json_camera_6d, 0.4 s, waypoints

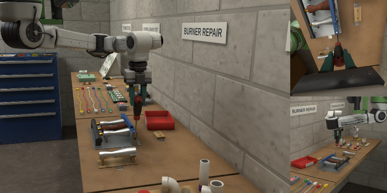R -29 19 1114, -2 96 28, 97 -5 25, 32. Base. Camera 481, 1 -97 -23
{"arm": {"position": [-0.029, 0.019, 1.114], "rotation": [-0.254, -0.271, 0.928, 0.967, -0.053, 0.249], "gripper": 0.032}, "base": [0.000, 0.000, 0.000]}

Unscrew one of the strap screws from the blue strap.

{"arm": {"position": [-0.030, 0.013, 1.116], "rotation": [-0.232, -0.452, 0.861, 0.970, -0.042, 0.239], "gripper": 0.000}, "base": [0.000, 0.000, 0.000]}
